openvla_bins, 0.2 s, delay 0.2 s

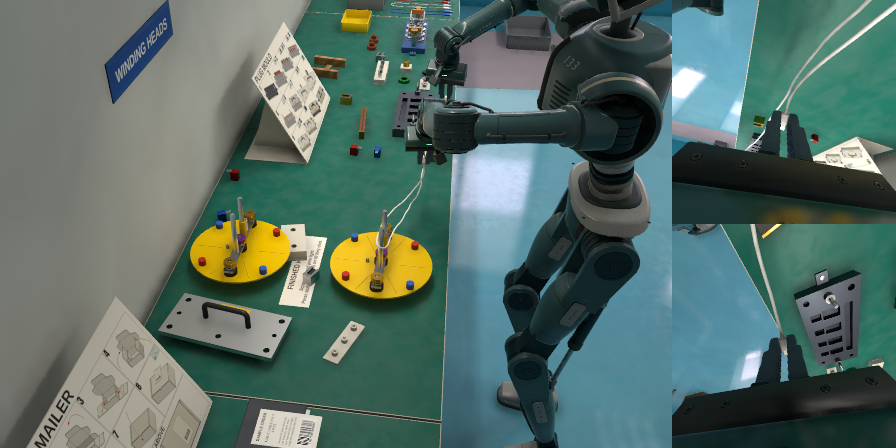R 325 -375 2128, 9 60 79, -95 -18 25, 10. L 226 -168 1850, 0 44 90, -100 2 -1, 10. Base. Camera 1135, 0 -80 -60

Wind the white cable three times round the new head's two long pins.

128 128 128 130 128 128 0 155 138 101 120 154 141 0 128 128 128
